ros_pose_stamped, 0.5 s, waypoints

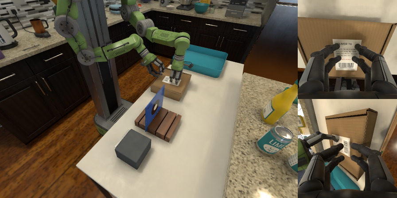R 434 33 921, 71 6 -70, -70 -6 -71, 17, tips 18 -16 146, 18 17 147, -18 17 146, -18 -16 146. L 541 53 898, 0 0 -100, 8 -100 0, 37, tips 19 26 149, 18 -27 149, -18 -24 149, -18 21 148. Base. Camera 764 -697 1443, -35 63 -69, 86 51 2
right_pose: {position: {x: 0.4335, y: 0.0334, z: 0.9213}, orientation: {x: -0.678, y: 0.626, z: -0.260, w: 0.283}}
right_gripper: {position: 0.0171}
right_thumb: {thumb_x: 0.0184, thumb_y: -0.0164, thumb_z: 0.1463}
right_index: {index_x: 0.0184, index_y: 0.0167, index_z: 0.1467}
right_middle: {middle_x: -0.0184, middle_y: 0.0167, middle_z: 0.1465}
right_ring: {ring_x: -0.0184, ring_y: -0.0161, ring_z: 0.1463}
left_pose: {position: {x: 0.5410, y: 0.0528, z: 0.8985}, orientation: {x: 0.999, y: 0.041, z: 0.001, w: 0.001}}
left_gripper: {position: 0.0370}
left_thumb: {thumb_x: 0.0190, thumb_y: 0.0256, thumb_z: 0.1487}
left_index: {index_x: 0.0184, index_y: -0.0274, index_z: 0.1493}
left_middle: {middle_x: -0.0184, middle_y: -0.0242, middle_z: 0.1487}
left_ring: {ring_x: -0.0184, ring_y: 0.0206, ring_z: 0.1478}
base: {forward: 0.0000, left: 0.0000, turn_left: 0.000}

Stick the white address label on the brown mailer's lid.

right_pose: {position: {x: 0.3926, y: -0.0498, z: 0.9634}, orientation: {x: -0.704, y: 0.597, z: -0.246, w: 0.294}}
right_gripper: {position: 0.0296}
right_thumb: {thumb_x: 0.0184, thumb_y: -0.0233, thumb_z: 0.1463}
right_index: {index_x: 0.0184, index_y: 0.0225, index_z: 0.1467}
right_middle: {middle_x: -0.0184, middle_y: 0.0233, middle_z: 0.1465}
right_ring: {ring_x: -0.0184, ring_y: -0.0236, ring_z: 0.1463}
left_pose: {position: {x: 0.5192, y: 0.0523, z: 0.8840}, orientation: {x: 0.999, y: 0.041, z: 0.001, w: 0.001}}
left_gripper: {position: 0.0235}
left_thumb: {thumb_x: 0.0184, thumb_y: 0.0198, thumb_z: 0.1467}
left_index: {index_x: 0.0184, index_y: -0.0197, index_z: 0.1473}
left_middle: {middle_x: -0.0184, middle_y: -0.0200, middle_z: 0.1466}
left_ring: {ring_x: -0.0184, ring_y: 0.0193, ring_z: 0.1472}
base: {forward: -0.0001, left: 0.0000, turn_left: 0.000}
